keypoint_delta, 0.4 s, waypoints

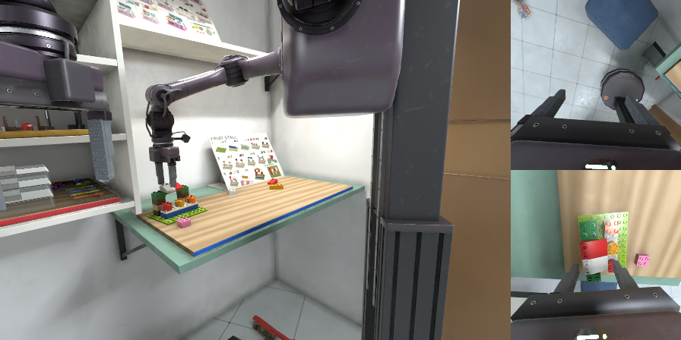R -309 178 828, 0 100 0, 79 1 -62, 62. L -205 49 251, 0 100 0, 19 0 98, 110. Base. Camera 308, -1 17 98, 100 4 0

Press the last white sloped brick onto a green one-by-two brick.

R546486557506499506493499492 L501500500 B500500500
